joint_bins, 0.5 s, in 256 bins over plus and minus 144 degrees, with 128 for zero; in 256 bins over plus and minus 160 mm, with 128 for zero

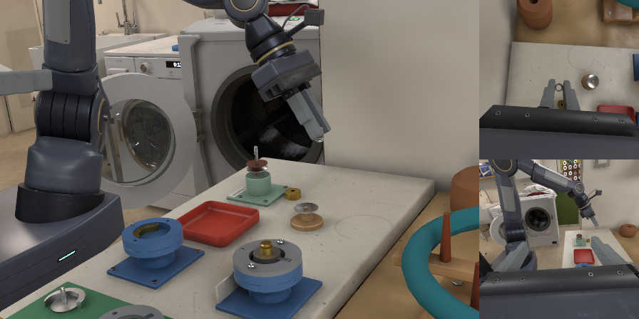R joints 13 15 5 95 55 96 68, 399 -115 274, -17 97 -15, 98 17 -3, 110. L joints -50 29 -74 101 31 35 143, 538 302 117, 53 1 -85, 2 -100 0, 13. Torso joints 434. Camera 975 -435 368, -60 74 -32, 79 60 -8

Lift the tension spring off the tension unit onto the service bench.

128 128 128 128 128 128 128 255 147 137 144 123 138 121 120 0 128
